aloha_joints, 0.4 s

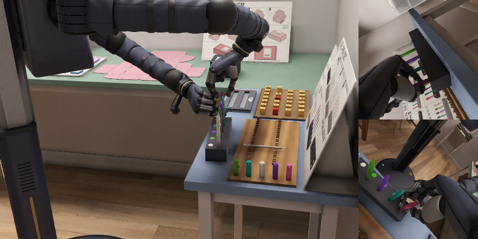R joints 87 33 -106 73 127 -90 -122, 496 -184 132, 0 2 -100, -91 41 1, 20, tips 15 30 124, 24 65 125, 7 64 125, -10 40 66, -21 39 60. L joints 50 15 -91 80 -15 10 -15, 496 -185 67, 71 -65 -26, 67 74 0, 0, tips 15 -37 124, 16 -55 125, 7 -45 63, -10 -43 56, -22 -42 51. Torso joints 740. Base. Camera -205 -1308 615, 40 83 -39, 89 -45 -5
[0.871, 0.256, -1.581, 1.395, -0.260, 0.172, -0.270, 0.00, 0.015, -0.037, 0.124, 0.016, -0.055, 0.125, 0.007, -0.045, 0.063, -0.010, -0.043, 0.056, -0.022, -0.042, 0.051, 1.522, 0.580, -1.854, 1.272, 2.209, -1.572, -2.126, 0.21, 0.015, 0.030, 0.124, 0.024, 0.065, 0.125, 0.007, 0.064, 0.125, -0.010, 0.040, 0.066, -0.021, 0.039, 0.060, 0.740, 0.000, 0.000, 0.000]

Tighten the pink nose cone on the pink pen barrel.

[0.866, 0.259, -1.580, 1.396, -0.262, 0.173, -0.273, 0.00, 0.017, -0.053, 0.118, 0.019, -0.039, 0.118, 0.007, -0.045, 0.063, -0.010, -0.043, 0.056, -0.022, -0.042, 0.051, 1.556, 0.404, -1.917, 1.288, 1.923, -1.816, -2.723, 0.21, 0.015, 0.029, 0.124, 0.024, 0.065, 0.125, 0.007, 0.064, 0.125, -0.010, 0.040, 0.066, -0.021, 0.039, 0.060, 0.741, 0.000, 0.000, 0.000]
